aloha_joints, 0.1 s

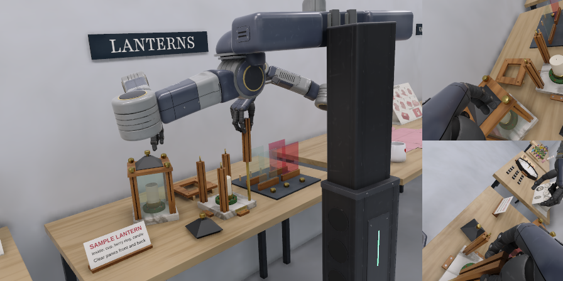R joints 29 65 -67 98 90 -88 -40, 395 -13 319, 0 -3 -100, -23 97 -3, 19, tips 14 31 126, 23 66 125, 3 65 124, -10 40 66, -21 39 59. L joints 94 81 -84 109 96 -63 -19, 411 341 325, 0 -1 -100, -85 52 0, 62, tips 15 -8 125, 24 -85 125, 6 -85 126, -10 -40 66, -21 -39 60. Torso joints 694. Base. Camera -669 716 591, 86 -46 -23, -49 -87 -8
[1.648, 1.418, -1.466, 1.907, 1.670, -1.103, -0.338, 0.65, 0.015, -0.008, 0.125, 0.024, -0.085, 0.125, 0.006, -0.085, 0.126, -0.010, -0.040, 0.066, -0.021, -0.039, 0.060, 0.498, 1.134, -1.167, 1.703, 1.570, -1.533, -0.694, 0.20, 0.014, 0.031, 0.126, 0.023, 0.066, 0.125, 0.003, 0.065, 0.124, -0.010, 0.040, 0.066, -0.021, 0.039, 0.059, 0.694, 0.000, 0.000, 0.000]

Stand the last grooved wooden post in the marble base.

[1.648, 1.418, -1.466, 1.908, 1.670, -1.103, -0.338, 0.65, 0.015, -0.007, 0.125, 0.024, -0.085, 0.125, 0.006, -0.085, 0.126, -0.010, -0.040, 0.066, -0.021, -0.039, 0.059, 0.506, 1.124, -1.185, 1.703, 1.563, -1.520, -0.704, 0.04, 0.014, 0.045, 0.122, 0.022, 0.059, 0.124, 0.004, 0.059, 0.121, -0.010, 0.041, 0.066, -0.021, 0.039, 0.059, 0.694, 0.000, 0.000, 0.000]
